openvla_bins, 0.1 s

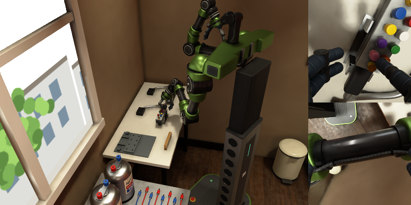R 407 -421 1792, 5 82 57, -71 -37 60, 126, tips 0 -75 146, 12 74 147, -12 74 147. L 95 44 2165, -4 82 57, -100 2 -9, 44, tips 0 31 147, 12 -30 146, -12 -30 147. Base. Camera 2261, -5 -82 -58

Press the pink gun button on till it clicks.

129 128 128 128 128 128 255 128 128 128 128 128 128 128 128 128 129 131 129 128 128 128 89 128 128 128 128 128 128 128 128 128 128 128 128
